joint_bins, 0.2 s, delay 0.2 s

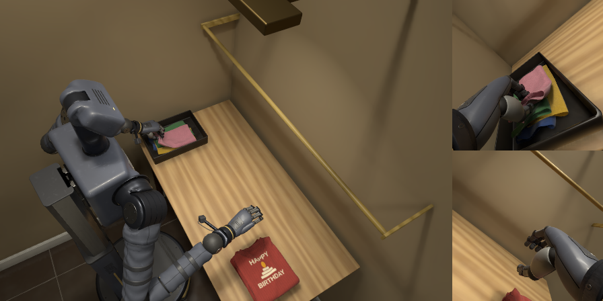R joints -35 24 18 129 29 -20 0, 426 -339 1021, 64 2 -77, 77 3 64, 45, tips 15 17 125, 21 76 125, 4 77 125, -13 78 122, -28 80 109. L joints -30 34 4 113 31 -31 1, 399 333 866, 24 -4 -97, -96 15 -24, 1, tips 16 -42 122, 21 -57 125, 4 -58 124, -13 -54 121, -28 -56 109. Torso joints 839. Base. Camera -48 -697 2248, 39 44 -81, 78 -62 4

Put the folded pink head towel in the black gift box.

128 128 128 128 128 128 128 120 128 128 128 128 128 128 128 128 128 128 128 128 128 128 128 129 128 128 129 128 124 129 0 128 131 130 128 127 129 128 128 128 128 127 128 128 126 128 128 128 128 128
